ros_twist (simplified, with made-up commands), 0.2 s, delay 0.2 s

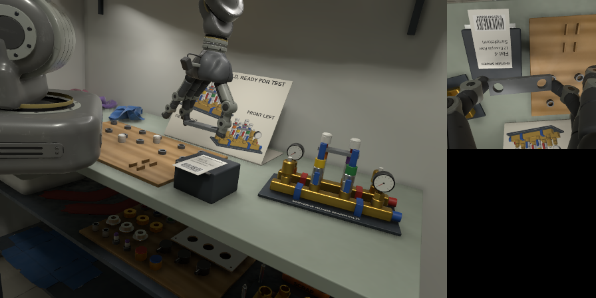R 403 171 155, -6 -2 -100, -51 86 2, 95, tips 0 -63 176, 30 105 172, 0 56 178, -30 94 176. Camera 172 -561 330, 36 88 -30, 93 -34 12

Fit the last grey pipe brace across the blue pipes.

twist: {linear: {x: 0.184, y: -0.133, z: 0.064}, angular: {x: 0.03, y: 0.00, z: 0.08}}
gripper: {position: 0.080}
thumb: {thumb_x: 0.000, thumb_y: 0.000, thumb_z: 0.000}
index: {index_x: 0.000, index_y: 0.000, index_z: 0.000}
middle: {middle_x: 0.000, middle_y: 0.000, middle_z: 0.000}
ring: {ring_x: 0.000, ring_y: 0.000, ring_z: 0.000}
